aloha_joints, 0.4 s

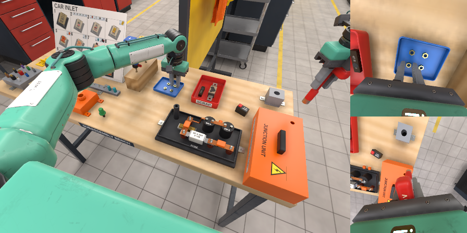R joints 113 42 -108 89 -73 88 -157, 641 -256 216, 0 -1 -100, 37 -93 0, 21. L joints 79 31 -84 69 81 -87 32, 727 229 19, -1 0 -100, 9 100 0, 20. Torso joints 656. Base. Camera 130 24 542, 60 21 -77, 32 -95 0
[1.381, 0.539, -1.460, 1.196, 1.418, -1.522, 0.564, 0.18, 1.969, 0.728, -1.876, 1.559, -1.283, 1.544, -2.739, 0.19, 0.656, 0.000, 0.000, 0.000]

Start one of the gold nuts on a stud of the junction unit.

[1.387, 0.543, -1.459, 1.208, 1.415, -1.526, 0.572, 0.00, 1.970, 0.728, -1.876, 1.559, -1.283, 1.545, -2.739, 0.00, 0.656, 0.000, 0.000, 0.000]
